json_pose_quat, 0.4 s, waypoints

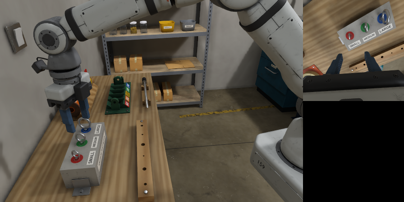R 678 -177 217, 1 0 -100, -54 -84 0, 55. Base. Camera 588 312 535, -20 -84 -50, -97 25 -4
{"arm": {"position": [0.678, -0.177, 0.217], "rotation": [0.001, -0.959, 0.284, -0.004], "gripper": 0.055}, "base": [0.000, 0.000, 0.000]}

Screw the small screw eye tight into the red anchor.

{"arm": {"position": [0.672, -0.176, 0.223], "rotation": [0.004, -0.959, 0.282, -0.001], "gripper": 0.060}}
